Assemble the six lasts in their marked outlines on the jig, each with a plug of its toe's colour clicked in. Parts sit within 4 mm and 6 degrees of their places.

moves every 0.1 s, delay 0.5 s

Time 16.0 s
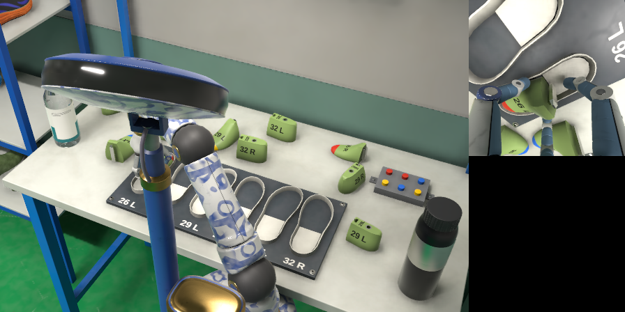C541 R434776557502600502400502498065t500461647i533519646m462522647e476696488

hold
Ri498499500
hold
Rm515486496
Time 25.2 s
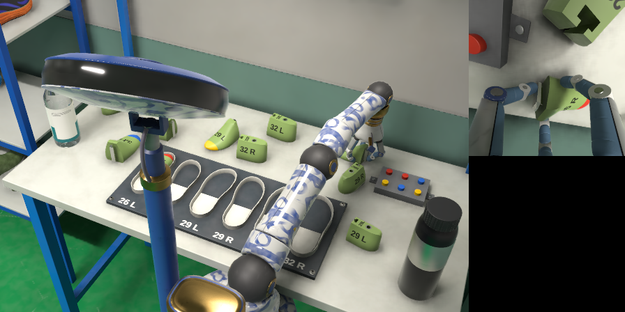C541 R601780580498599512419491559048t500475644i533513646m467513646e553727508

R438481485499516502500i479495493e445450480
R436492485499517502500e450459477
R435498485498518501500
R435500484498518501500
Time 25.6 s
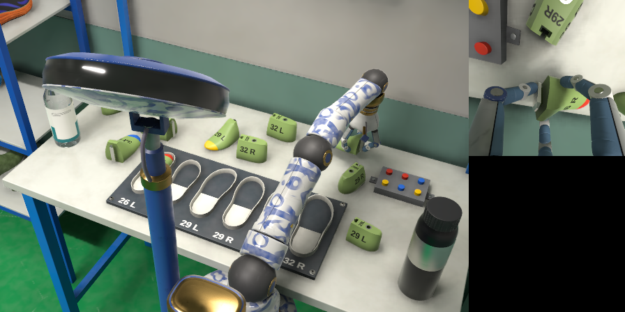C541 R594766578499599512424491564048t500475644i533513646m467513646e548718506

R435500485499518502500
R436499485499518502500
R435499485499518501500
R435500485499517501500i478495493
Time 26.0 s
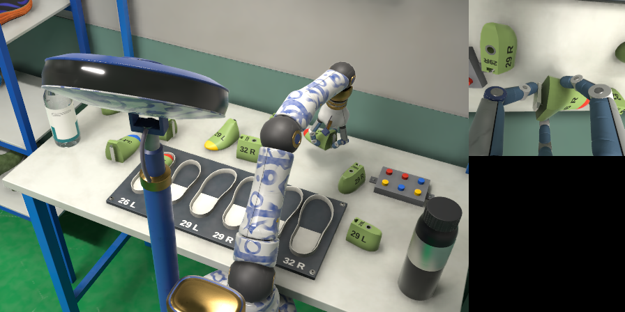C541 R568760572500599512442490581048t500475644i533513646m467513646e526697498

R436500485499518502500
R436500485499518502500
R436499485499518501500
R436499485499518501500
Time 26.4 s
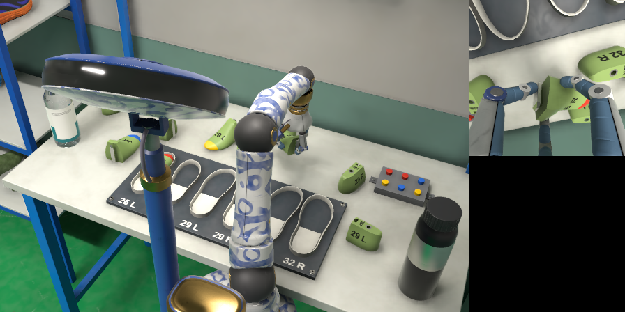C541 R544760567501599511462490592048t500475644i533513646m467513646e511686486

R436500486499518501500
R436500486500518501500e482499491
R436500485500518501500m522495493
R437503485500518501500
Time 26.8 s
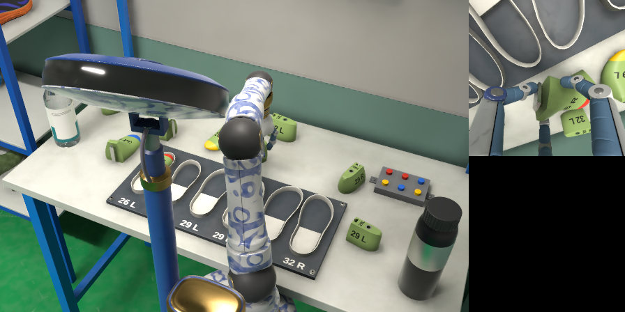C541 R517760560503599510487491599048t500475644i533514646m467513646e503681475

R442511487500516501500
R450519489500514501500
R464520492500510501500
R479515495500506501500
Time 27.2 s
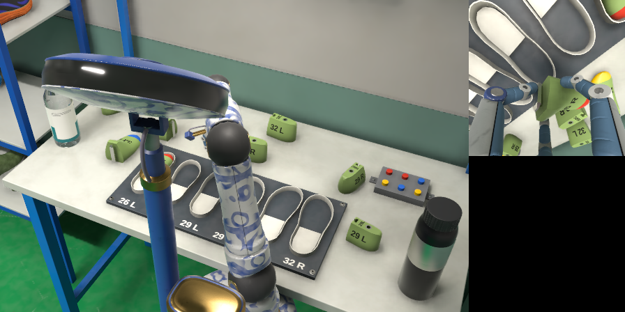C541 R486760553505600508516491598048t500475644i533514646m467513646e496680469

R491508498
hold
R500500500m522496493
Ri478495493
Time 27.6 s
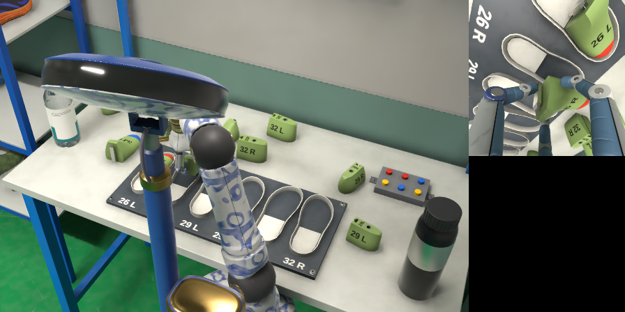C541 R463766547506600507538491592048t500475644i533514646m467513646e488682469

hold
hold
R501505500501500501500
R501510500502500501500
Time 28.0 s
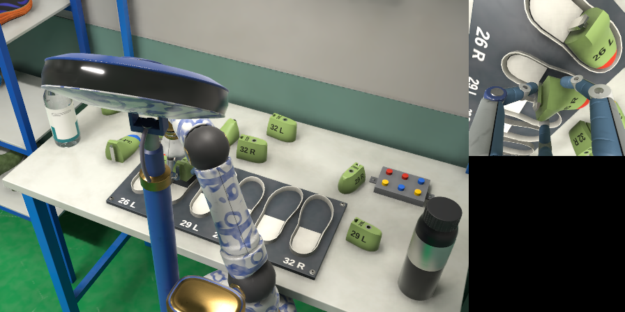C541 R459769547505600507541492591048t500475644i533514646m467513646e485683470

R501513500502499501500
R500513500
R500511500501500500500
R500508500t500503499i484495496m516495496
Rt500501500i494499499m506499499
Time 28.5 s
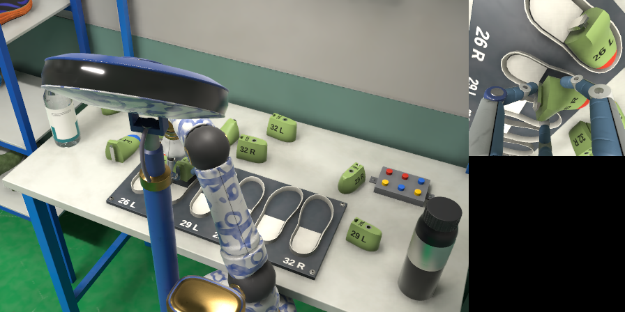C541 R459770547505600507541492591048t500475644i533514646m467513646e485683470

Rt500499500i500501500m499500500
Ri501501500m499501500
Rt500498500i501501500m499501500
Rt500497500i501501500m498501500
